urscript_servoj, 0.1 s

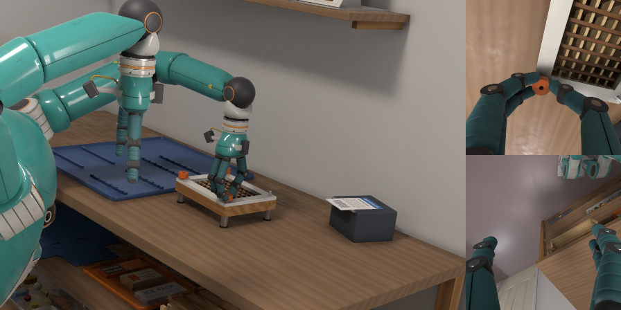R joints 67 142 2 108 -32 108 122, 292 -328 270, 0 0 -100, 0 100 0, 126, tips 0 -75 146, 12 74 147, -12 74 147. L joints 148 52 -100 83 -61 86 93, 560 82 84, 0 0 -100, 80 60 0, 14, tips 0 15 145, 12 -13 145, -12 -18 147. Torso joints 307. Base. Camera 177 -1576 637, 22 94 -26, 97 -20 11
servoj([1.1717, 2.4867, 0.0342, 1.8868, -0.5508, 1.8926, 2.1276]) # right
rq_move(0) # right
set_thumb([0.000, -0.075, 0.146]) # right
set_index([0.012, 0.074, 0.147]) # right
set_middle([-0.012, 0.074, 0.147]) # right
servoj([2.5831, 0.9132, -1.7516, 1.4467, -1.0605, 1.4974, 1.6261]) # left
rq_move(227) # left
set_thumb([0.000, 0.015, 0.145]) # left
set_index([0.012, -0.013, 0.145]) # left
set_middle([-0.012, -0.018, 0.147]) # left
set_torso([0.307])
set_base([0.000, 0.000, 0.0000])

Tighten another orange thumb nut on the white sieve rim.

servoj([1.1738, 2.4856, 0.0325, 1.8879, -0.5514, 1.8929, 2.1279]) # right
servoj([2.5361, 0.9130, -1.6731, 1.4420, -1.1058, 1.5392, 1.1702]) # left
rq_move(255) # left
set_thumb([0.000, -0.015, 0.126]) # left
set_index([0.012, 0.008, 0.135]) # left
set_middle([-0.012, 0.009, 0.134]) # left
set_base([0.000, 0.000, -0.0001])
